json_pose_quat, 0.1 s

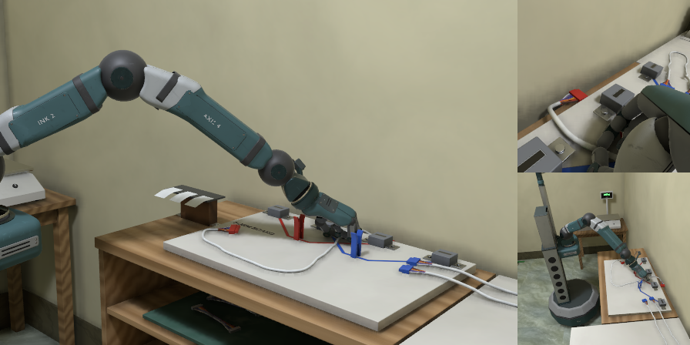R 545 -575 18, 48 4 -87, 8 -100 0, 0, tips 18 36 107, 19 52 108, 7 44 68. Base. Camera -754 -1106 505, 84 48 -24, 50 -86 2
{"arm": {"position": [0.545, -0.575, 0.018], "rotation": [0.010, -0.967, -0.040, -0.251], "gripper": 0.000, "thumb": [0.018, 0.036, 0.107], "index": [0.019, 0.052, 0.108], "middle": [0.007, 0.044, 0.068]}, "base": [0.000, 0.000, 0.000]}

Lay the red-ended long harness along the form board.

{"arm": {"position": [0.545, -0.575, 0.022], "thumb": [0.019, 0.045, 0.101], "index": [0.021, 0.043, 0.102], "middle": [0.007, 0.044, 0.065]}}
